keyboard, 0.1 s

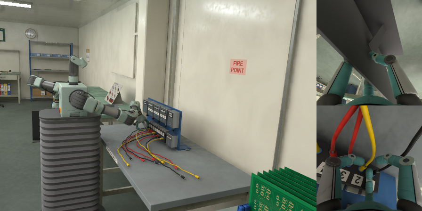R -75 609 2157, 40 90 18, -41 0 91, 28, tips 0 -21 132, 21 12 133, -18 10 133. L -938 599 2451, -12 97 23, 41 25 -87, 0, tips 0 7 146, 5 -6 146, -4 -6 145. Base. Camera 650, 1 18 98, 100 -6 0

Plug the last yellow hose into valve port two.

R> a4 r8 s2 z2 index -2 -1 0 L> z58
